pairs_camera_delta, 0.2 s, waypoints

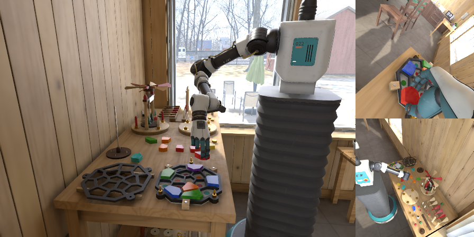R 109 146 934, 0 96 30, 0 30 -96, 35, tips 15 19 124, 24 70 126, 7 69 125, -10 42 56, -22 42 51. Base. Camera 489, 0 -96 -29

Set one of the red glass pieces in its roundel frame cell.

position x=-37 y=+13 z=-22 rotation rx=-0.1 ry=-9.8 rz=-3.0 grip=-15 thumb thumb_x=+1 thumb_y=+16 thumb_z=-3 index index_x=-1 index_y=-9 index_z=-2 middle middle_x=+0 middle_y=-6 middle_z=-2 ring ring_x=+0 ring_y=+0 ring_z=+0 little little_x=+0 little_y=+0 little_z=+0 | base forward=+0 left=+0 turn_left=+0.0
